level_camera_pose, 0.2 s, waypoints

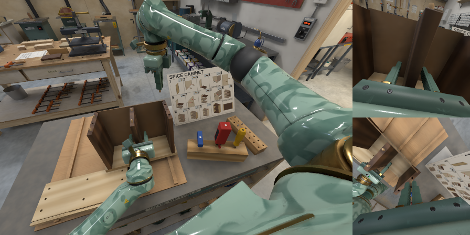R -63 279 453, 0 100 -1, 24 1 97, 6. L -164 468 353, -27 23 94, 96 0 27, 50. Base. Head -30 45. Camera 1480, 0 71 71, 100 0 0
R484570363500600499524501597006 L459617338473523594596500527050 B500500500 E500500

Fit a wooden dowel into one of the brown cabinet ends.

R484570363500600499524501597000 L459617340473523594596500527050 E501500
